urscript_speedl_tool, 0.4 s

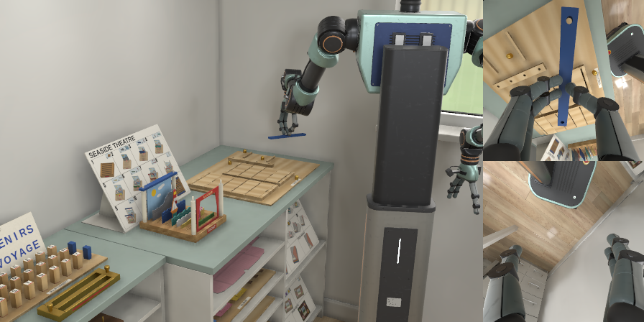R 793 812 1948, 0 100 0, -23 0 97, 126, tips 0 -75 146, 12 74 147, -12 74 147. L 201 701 2453, -6 100 -6, 60 -1 -80, 4, tips 0 11 144, 12 -10 145, -12 -10 145. Base. Camera 882, 0 32 95, 100 0 0

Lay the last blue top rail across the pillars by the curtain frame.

speedl(in_tool([0.000, 0.000, 0.000, 0.00, 0.00, 0.00]), a=5) # right
rq_move(0) # right
set_thumb([0.000, 0.000, 0.000]) # right
set_index([0.000, 0.000, 0.000]) # right
set_middle([0.000, 0.000, 0.000]) # right
speedl(in_tool([0.000, 0.000, 0.000, 0.00, 0.00, 0.00]), a=5) # left
rq_move(255) # left
set_thumb([0.000, 0.000, 0.000]) # left
set_index([0.000, 0.000, 0.000]) # left
set_middle([0.000, 0.000, 0.000]) # left
set_base([-0.007, 0.000, 0.176])
